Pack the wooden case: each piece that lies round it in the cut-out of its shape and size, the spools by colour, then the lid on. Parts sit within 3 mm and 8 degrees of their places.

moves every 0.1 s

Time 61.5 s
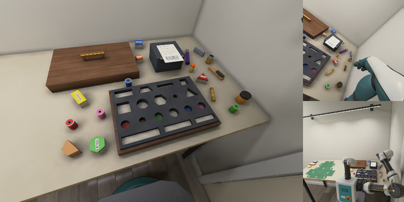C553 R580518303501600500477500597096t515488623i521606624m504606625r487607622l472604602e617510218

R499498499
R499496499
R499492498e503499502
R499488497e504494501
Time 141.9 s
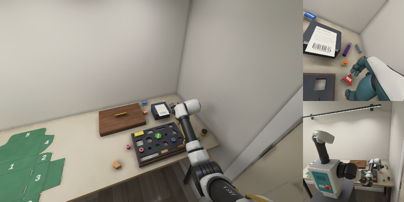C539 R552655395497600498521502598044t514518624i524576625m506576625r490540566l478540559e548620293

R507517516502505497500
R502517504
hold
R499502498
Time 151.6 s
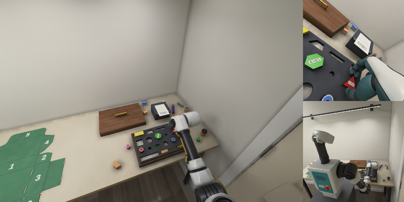C539 R537661376501600499469501595036t515521625i524572625m506572625r490540565l479540559e550629277

R506461510503506500500
R510464517504510499500t500492500i500508500m500508500
R512473522505514499500
R511486521505514500500
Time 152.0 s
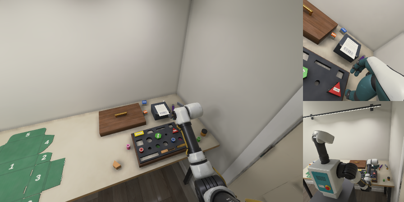C539 R541647383501600504481497598047t515516625i524578625m506578625r490540566l478539559e550627283

R509493517505511500500
R505497510503507500500
R502498503
hold
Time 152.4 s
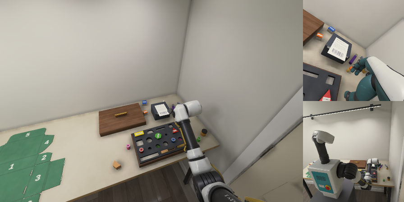C539 R543646388501600508492492599051t514514625i524580625m506580625r490540566l478539559e549626285

hold
B502500502
B509499509
R499499500 B519498519
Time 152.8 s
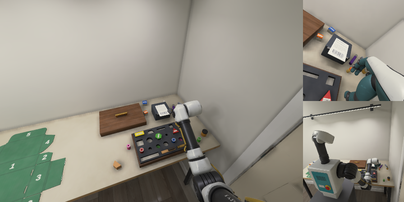C539 R543645388502600508492492599051t514514625i524580625m506580625r490540566l478539559e549626286

B529497529
B536497537
B542497542
B545497545
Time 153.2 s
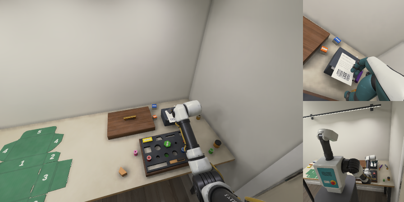C539 R543646389502600508492492599051t514514625i524580625m506580625r490540566l478539559e549625286

B545496546
B542497544
B537497538
B531498531
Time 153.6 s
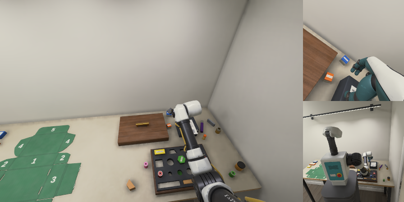C539 R543646388502600508492493599051t514514625i524580625m506580625r490540566l478539559e548626286

B522498522
B511499512
hold
B501500501
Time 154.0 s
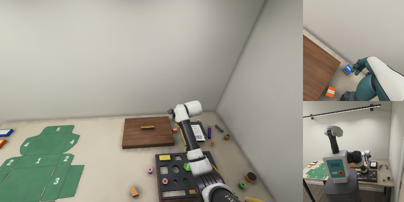C539 R544645387502600508492492599051t514514625i524580625m506580625r490540566l478539559e550626283

R499498499
hold
hold
hold
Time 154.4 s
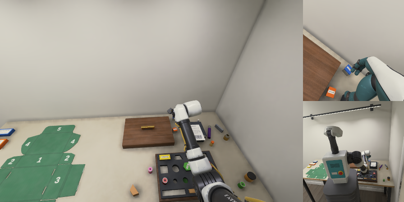C539 R543646388502600508492493599051t514514625i524580625m506580625r490540566l478539559e549625285

hold
hold
hold
hold
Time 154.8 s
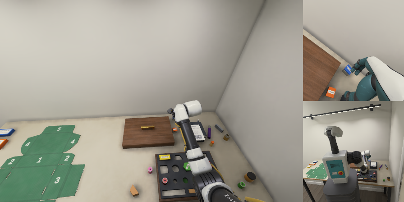C539 R543645388502600508492492599051t514514625i524580625m506580625r490540566l478539559e549626285

hold
hold
hold
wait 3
R500499508501503500500
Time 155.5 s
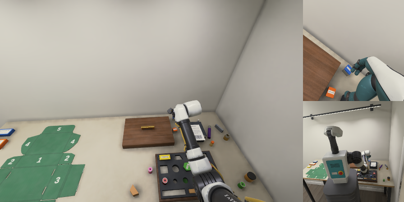C539 R543646388502600508492492599051t514514625i524580625m506580625r490540566l478539559e549626285

R500499519503506500500
R501499533504510500500
R501501540505513501500
R501507540505513501500
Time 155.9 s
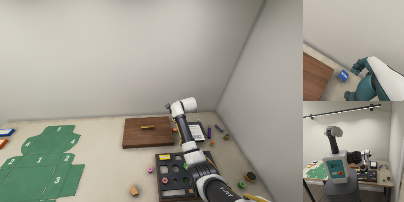C539 R544646400502599512505488599051t514514625i524580625m506580625r490540566l478539559e544621293

R500514535505512501500
R501521524504508500500
R500524513503505500500
R500524504
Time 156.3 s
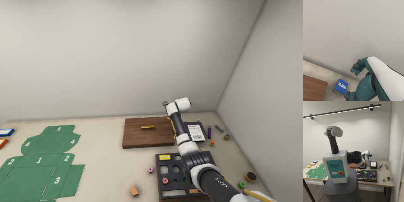C539 R545654411503599516516484597051t514514625i524580625m506580625r490540566l478539559e540616299

R500518500
R500510498
hold
R499499499
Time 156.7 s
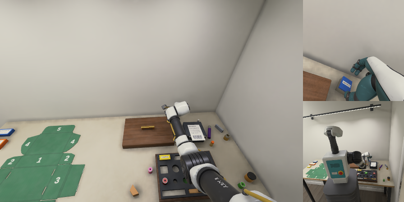C539 R545660411503599517517483597051t514514625i524580625m506580625r490540566l478539559e539616299

hold
hold
R499503499
R499509499
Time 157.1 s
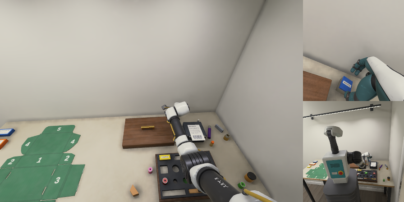C539 R545661411503599517517483597051t514514625i524580625m506580625r490540566l478539559e539616299

R499513499
R499512499
R499512499
R499511498
